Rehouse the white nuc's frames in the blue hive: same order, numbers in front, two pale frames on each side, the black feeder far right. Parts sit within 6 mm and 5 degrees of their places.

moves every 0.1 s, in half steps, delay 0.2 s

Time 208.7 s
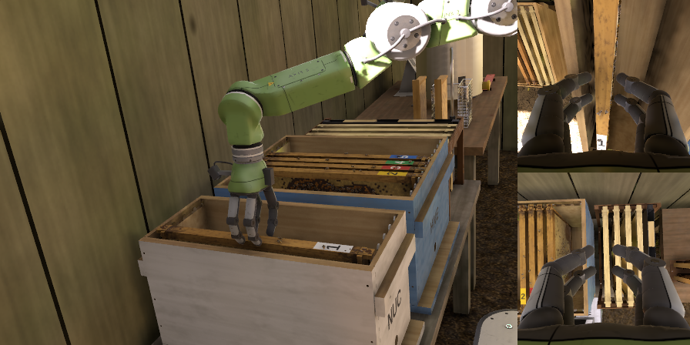C519 R578559654456587523546500589025t518479647i518521647m482521647r482479647e659541596 L486616486497600494546507589035t518525647i518475646m482475646r482525647e562529494

L502504500504500499500
hold
L504500501
hold
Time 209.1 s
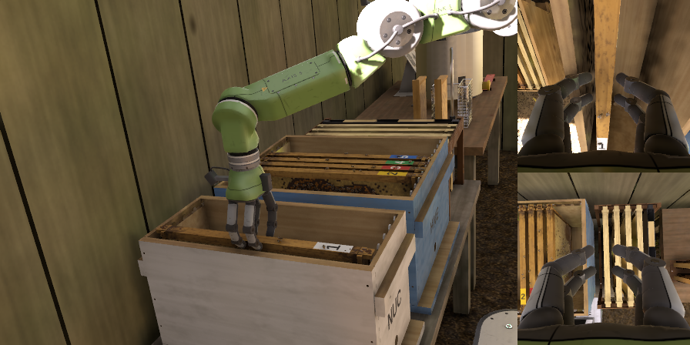C519 R578559654456587523546500589025t518479647i518521647m482521647r482479647e659541596 L486618486500600500546500589033t518525647i518475646m482475646r482525647e558527491

L504498501
hold
hold
hold
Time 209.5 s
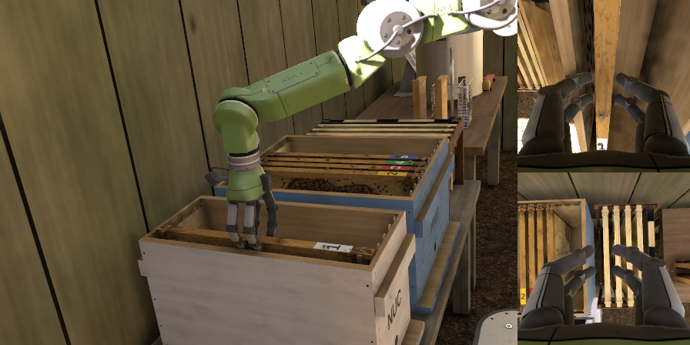C519 R578559654456587523546500589025t518479647i518521647m482521647r482479647e659541596 L486618486500600500546500589033t518525647i518476646m482476646r482525647e558527491

hold
hold
Lm500499500
Lt500495500i500505500m500504500r500495500
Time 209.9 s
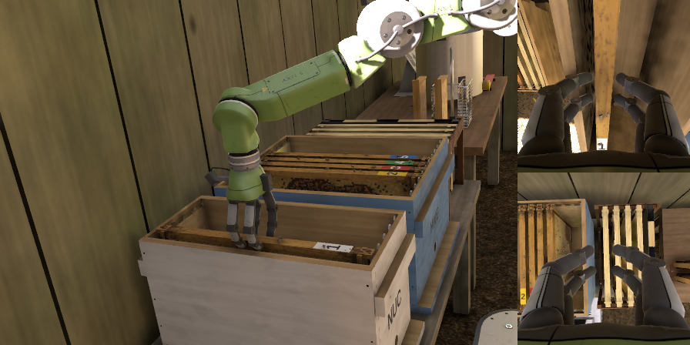C519 R578559654456587523546500589025t518479647i518521647m482521647r482479647e659541596 L486618486500600500546500589033t518525647i518476646m482476646r482525647e558527491

hold
Lt500495500i500505500r500495500
Lt500495500i500505500m500504500r500495500
Lt500501500i500500501m500504500r500495500
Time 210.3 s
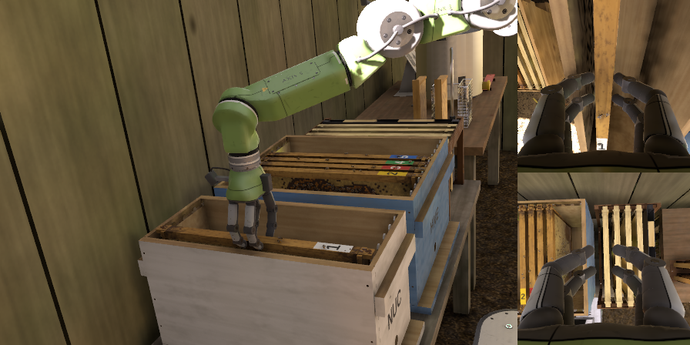C519 R578559654456587523546500589025t518479647i518521647m482521647r482479647e659541596 L486618486500600500546500589025t518521647i518479646m482479646r482521647e558527491

Lt500499499i500502499m500501500r500498499
Lt500487495i500520492m500518494r500482493
Lt500475489i500534483m500532484r500467483
Lt500470484i500541475m500540476r500459474
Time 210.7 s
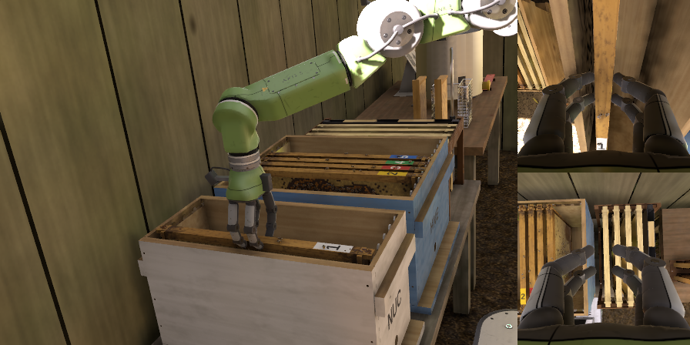C519 R578559654456587523546500589025t518479647i518521647m482521647r482479647e659541596 L486618486500600500546500589024t518520646i518480647m482480647r482519647e558527491

Li500540476r500460475
Lt500472485
Lr500461476
L502490500
L502482500e502500502
L502468500e508504502
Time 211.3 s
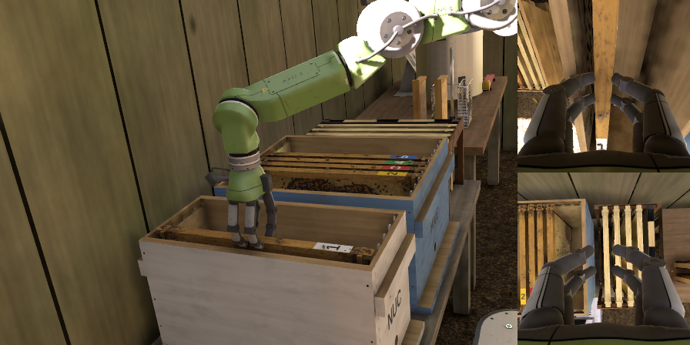C519 R578559654456587523546500589025t518479647i518521647m482521647r482479647e659541596 L486618486500600500546500589020t518517646i518482646m482481646r482517646e558527491

L500450502e512506503
L498438502e508500502
L502444502e504498501
L503446503e500496500
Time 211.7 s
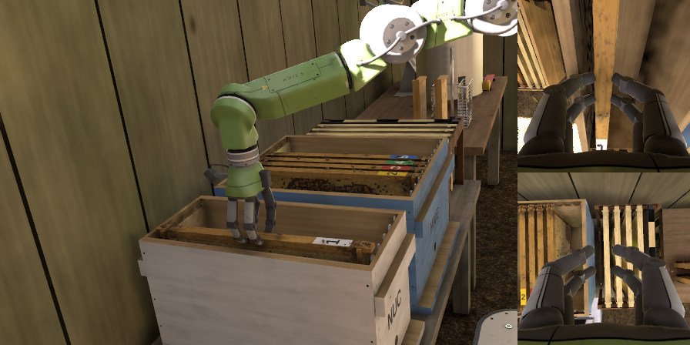C519 R577559654456587523546500589025t518479647i518521647m482521647r482479647e659541596 L486615486500600500546500589020t518517646i518481646m482481646r482517646e560529491

Le496496501
L500474500
hold
hold
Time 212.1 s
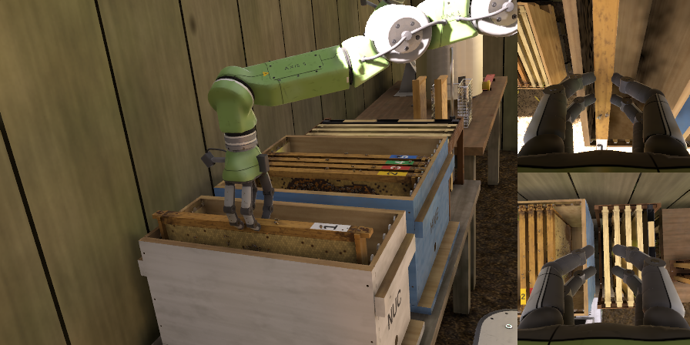C519 R578559654456587523546500589025t518479647i518521647m482521647r482479647e659541596 L486609486500600500546500589020t518517646i518481646m482481646r482517646e562530491

hold
L504478501
L506464501e498500502
L506446501e500498502
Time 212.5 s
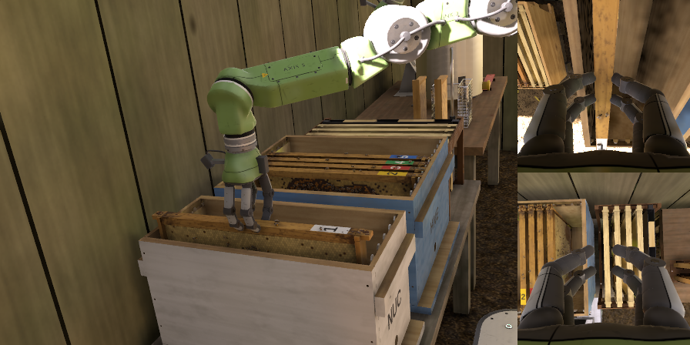C519 R578559654456587523546500589025t518479647i518521647m482521647r482479647e659541596 L486609486500600500546500589020t518517646i518481646m482481646r482517646e562529491

L503424503
L503402505
L507390508
L510382510
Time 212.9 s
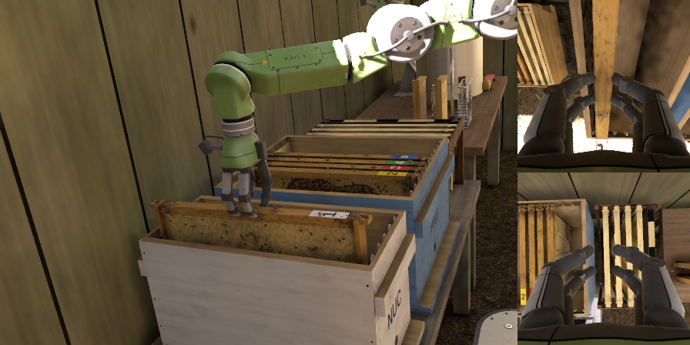C519 R578559654456587523546500589025t518479647i518521647m482521647r482479647e659541596 L486600486500600500546500589020t518517646i518482646m482481646r482517646e563529491

L515380518e501456506
L519378527e504466511
Re498502502 L523382536e505464515
Re495504503 L529386545e508454520
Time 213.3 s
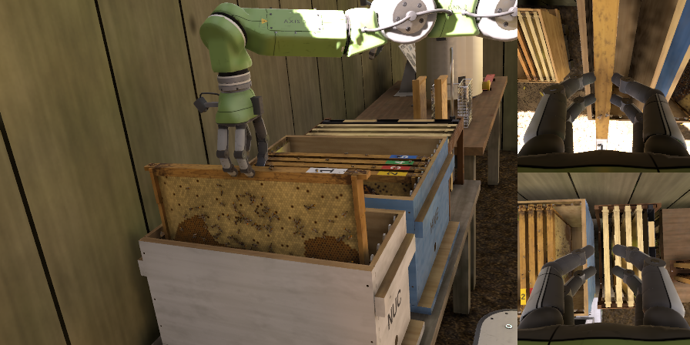C519 R578559654456587523546500589025t518479647i518521647m482521647r482479647e659541596 L487579488499600500546500589020t518517646i518481646m482481646r482517646e565522492

Re495504503 L535398557e513460525
L540416568
L546444578
L549464585
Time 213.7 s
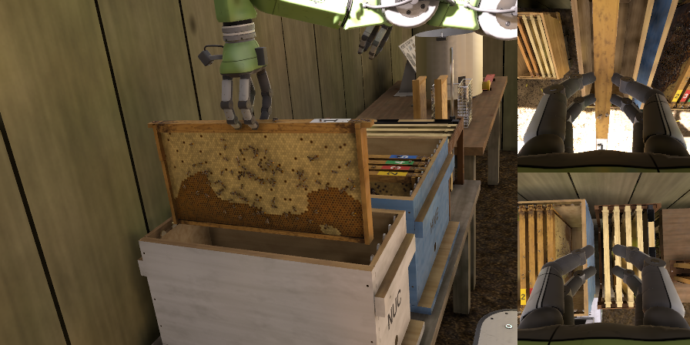C519 R578559654456587523546500589025t518479647i518521647m482521647r482479647e659541596 L492560498499600500546501589020t518517646i518481646m482481646r482517646e568516496

L552480587
L554486592e531506536
Re500494500 L555488594e513508523
Re500494500 L555488594e527504537
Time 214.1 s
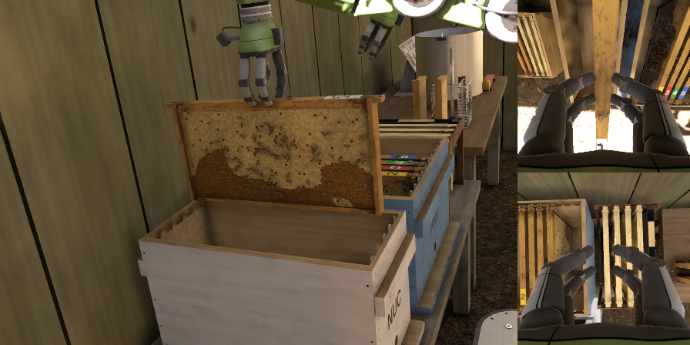C519 R578559654456587523546500589025t518479647i518521647m482521647r482479647e659541596 L501555515499600499546501589020t518517646i518482646m482481646r482517646e575513503

L555484594e527500535
L557490593e525504534
L554492590e521502533
L550500587e521498533
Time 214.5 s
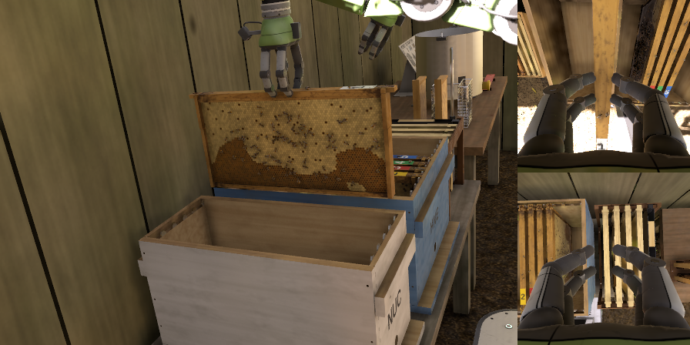C519 R578560654456587523546500589025t518479647i518521647m482521647r482479647e659541596 L511556533499600500546501589020t518517646i518481646m482481646r482517646e582516510

L546520580e518502531
Re498498502 L544542571e517524526
L540564562
L534578552
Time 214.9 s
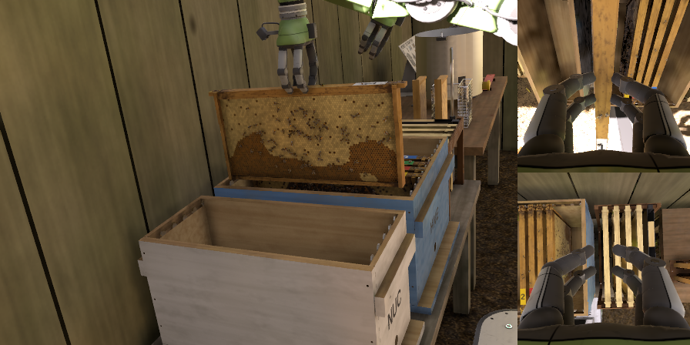C519 R578559655456587523546500589025t518479647i518521647m482521647r482479647e659541596 L520560551500600499546501589020t518517646i518481646m482481646r482517646e587517517

L526586541
L520590529
L516592522
L513592517
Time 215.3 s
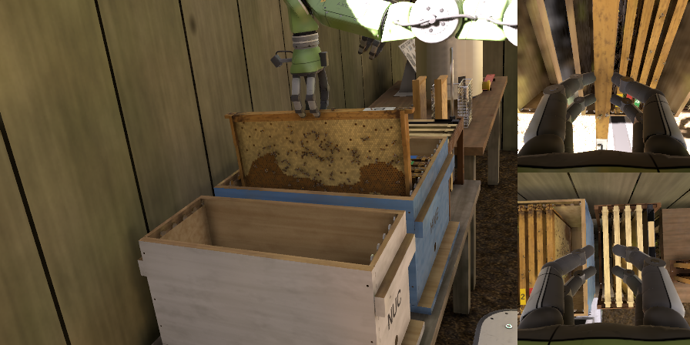C519 R578559655456587523546500589025t518479647i518521647m482521647r482479647e659541596 L526579561500600499546500589020t518517646i518481646m482481646r482517646e590528520

L511590515
L510588512
L508580508
L505568503
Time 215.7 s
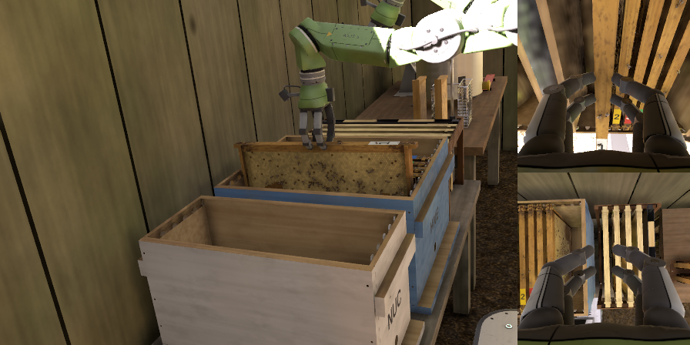C519 R578559655456587523546500589025t518479647i518521647m482521647r482479647e659541596 L528600565500600499546500589020t518517646i518481646m482481646r482517646e592538521

L502548500
L500530498
L500518498
L503516497
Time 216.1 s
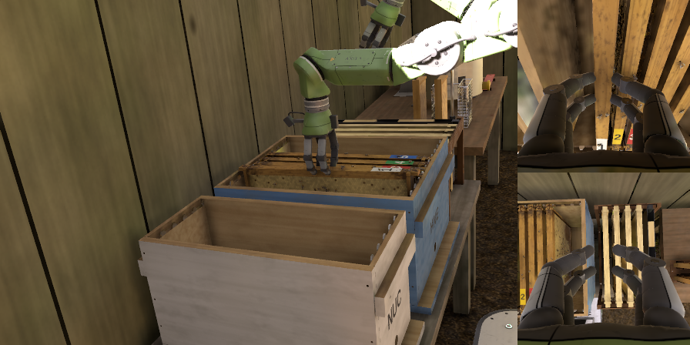C519 R578559655456587523546500589025t518479647i518521647m482521647r482479647e659541596 L528616567500600500546500589020t518517646i518482646m482481646r482517646e592544522

L502508498
L502500498
L504496501500498500500
hold
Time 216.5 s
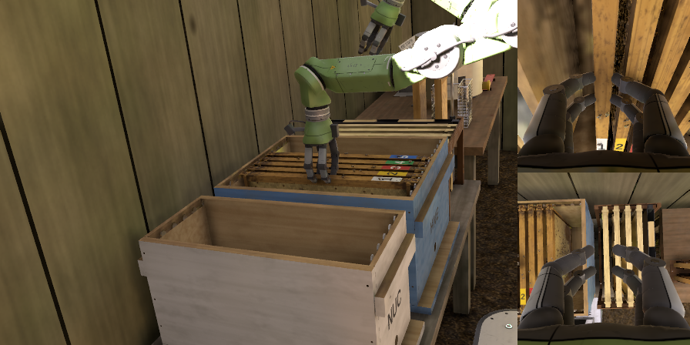C519 R578559654456587523546500589025t518479647i518521647m482521647r482479647e659541596 L528621566500600500546500589020t518517646i518481646m482481646r482517646e591545522

hold
R505504507498500498500t500504500i500496500m500496500r500503500 L502504498t500480491i500530486m500529486r500471486
R511512517497500495500t500506500i500495500m500495500r500505500 Lt500494498i500510497m500509497r500491497
R515528532495500493500i500495500m500495500r500505500 L503500497t500501500i500499500m500499500r500501500
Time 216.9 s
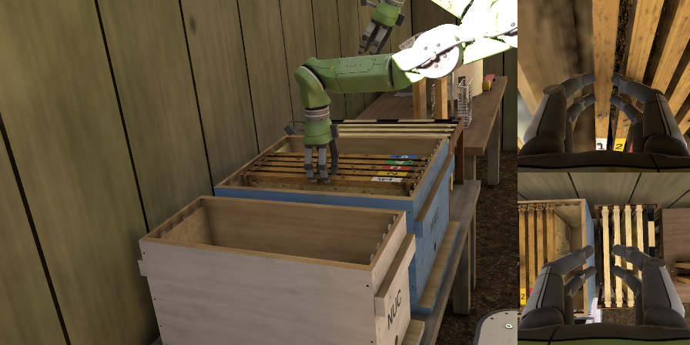C519 R578559654456587523546500589025t518480647i518521647m482521647r482479647e659541596 L528621566500600500545500589020t518517646i518481646m482481646r482517646e591545522

R520542547494500489500t500504498i500495498m500495498r500505498 Lt500501500m500499500r500501500
R525554561491500484500t500511496i500484494m500484494r500515494 L503498497t500501500i500499500m500499500r500502500
R530562570490500481500t500500501i500499500m500499500r500501500 L505498495t500501500i500499500m500499500r500502500
R533566575490500479500t500497502r500497502 L505494495i500499499
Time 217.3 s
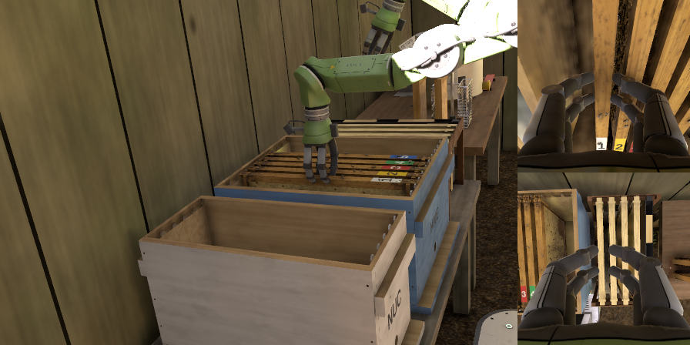C519 R581566662462590520546500589011t518487646i518514646m482514646r482486646e657541600 L528620566500600501545500589025t518519646i518479647m482479647r482518646e591545522

R533566575490500479500i500507503m500507503 L505486495t500501499r500501499
R533564575490500479500 L503472497t500501500r500502500
R533566575492500480500 L503458497t500502500i500499500
R533566575492500480500 L498438489m500499500
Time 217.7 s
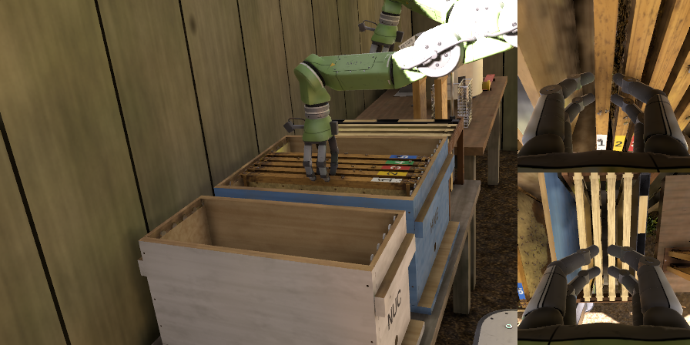C519 R588581677475596511546501589012t518486647i518514646m482514646r482486646e651540610 L528618566500600500545500589027t518521646i518478646m482478647r482520646e591545522

R531566572490500479500 L492424480500500500500
R527558565489500477500 L483422467502500502500r500501500
R522554556491500476500 L477434456505500507500t500501501
R520564547496500483500 L476452452509500516500r500501500
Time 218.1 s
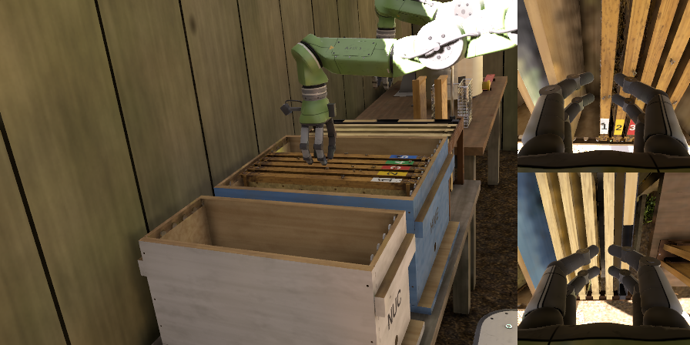C519 R594595693490599503546502589012t518486647i518514646m482514647r482486646e645537625 L527605564499600500545500589029t518522646i518477646m482477647r482522646e592541521

R518578539 L476466450513500525500
R515582524 L472472441514500530500
R510572512 L466470429515500532500
R503554503 L460470422515502532500
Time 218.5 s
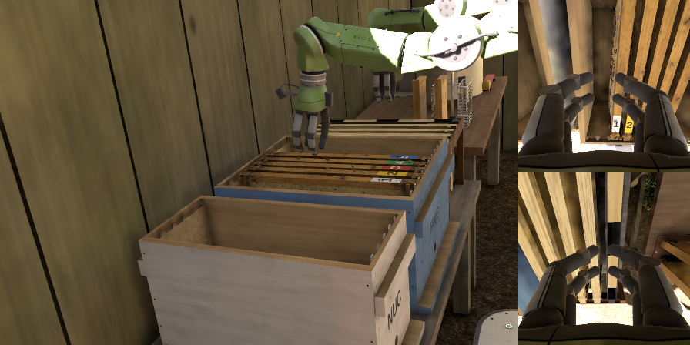C519 R598609702501600498546501589012t518486647i518514647m482514647r482486646e639533638 L521596554485599507545500589030t518523647i518477646m482477647r482523646e597541514

R498534500 L458470421516502530500
R497516497 L460474430512500527500
L466478441511498523500
L476484458507500516500
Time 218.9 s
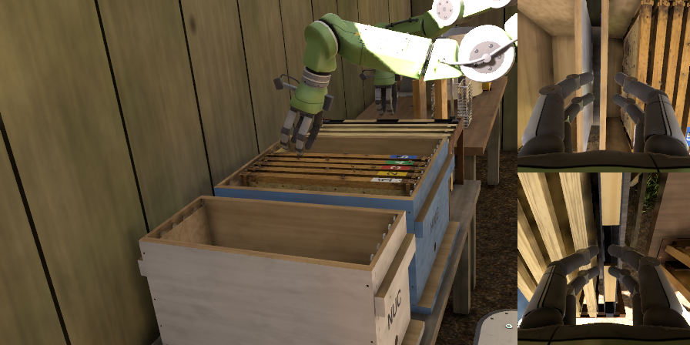C519 R599620704500600499546501589012t518486647i518514647m482514647r482486646e638535641 L512589540465592518546500589030t518523647i518477646m482477647r482523646e606546504

L488490473504500509500
L497496487503500505500
hold
L500498498
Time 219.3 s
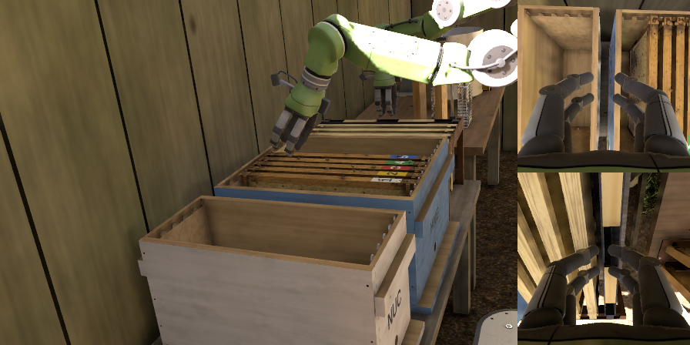C519 R599620704500600500546500589012t518486647i518514647m482514647r482486646e638535641 L508586532456587522546500589030t518523647i518477646m482477647r482523646e609549501

L500498498
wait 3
R501496496 L501500496
hold
hold
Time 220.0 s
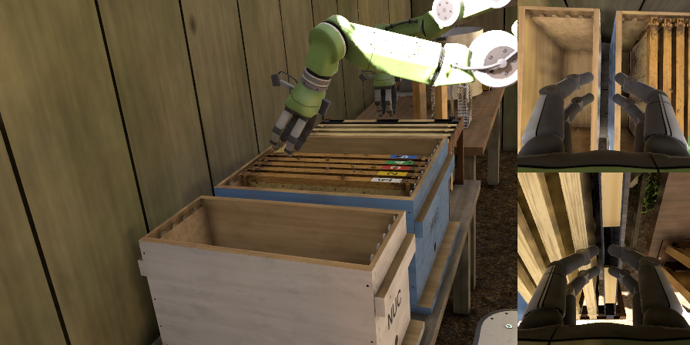C519 R599620704500600500546500589012t518486647i518514647m482514647r482486646e638535641 L508586532455587523546500589030t518523647i518477646m482477647r482523646e609549500

hold
R500506498
R501518496
R503528497
R503532497
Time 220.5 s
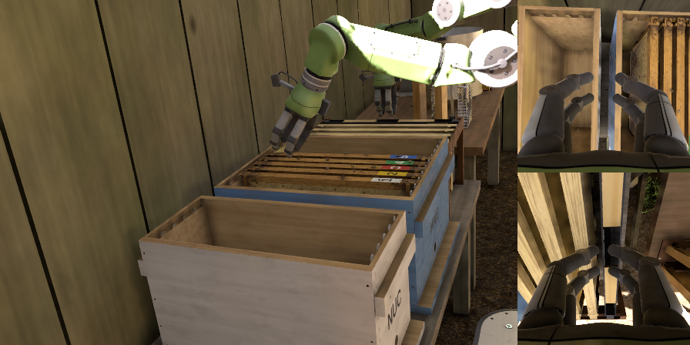C519 R599620703500600500546500589012t518486647i518514647m482514647r482486646e638535641 L508587532455587523546500589030t518523647i518477646m482477647r482523646e609549500

R502530498
R500524498
R500512498
hold
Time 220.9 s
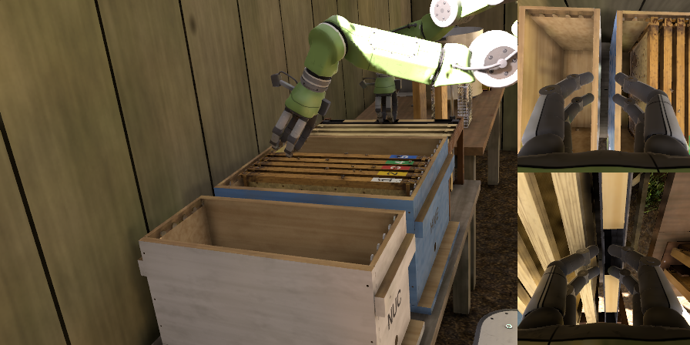C519 R599627703500600500546500589012t518486647i518514647m482514647r482486646e637536642 L508587532455587523546500589030t518523647i518477646m482477647r482523646e609549500

hold
Rt500503500i500498500m500498500r500501501
R503500497t500506500i500495500m500495500r500504501
hold
Rt500506500i500495500m500495500r500505500
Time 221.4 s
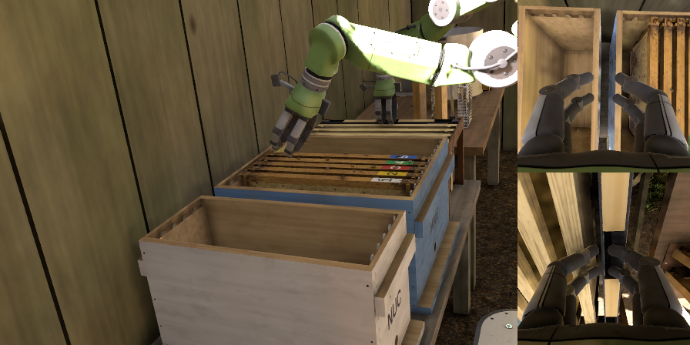C519 R599629703500600500546500589011t518486647i518514646m482514646r482487646e636535643 L508587532455587523546500589030t518523647i518477646m482477647r482523646e609549500

Rt500501500i500495500m500495500r500506500
Ri500495500m500495500
Rt500507497i500492496m500492496r500508496
Rt500519490i500477487m500477487r500524486
